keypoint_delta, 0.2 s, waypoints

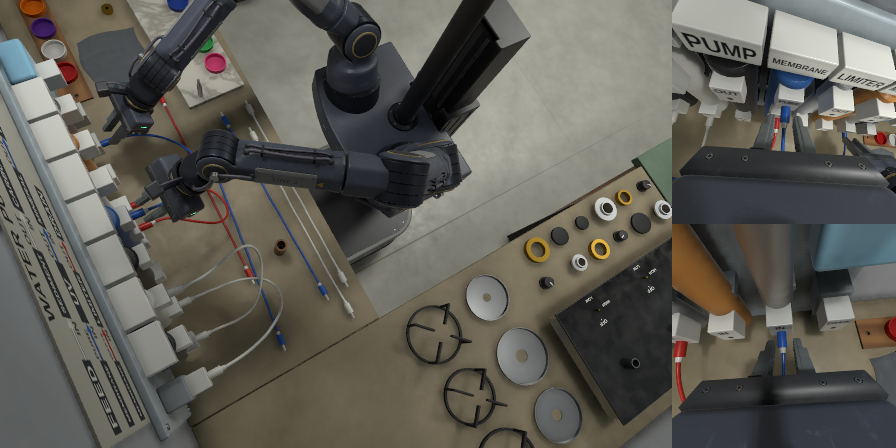R -323 1108 518, -56 77 -31, -48 0 88, 26. L -193 941 289, -62 76 -21, -50 -17 85, 25. Base. Camera 2087, 18 94 28, 98 -18 0

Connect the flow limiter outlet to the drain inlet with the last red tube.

R521468515488501515497501519 L531476517505502477514501483 B500500500
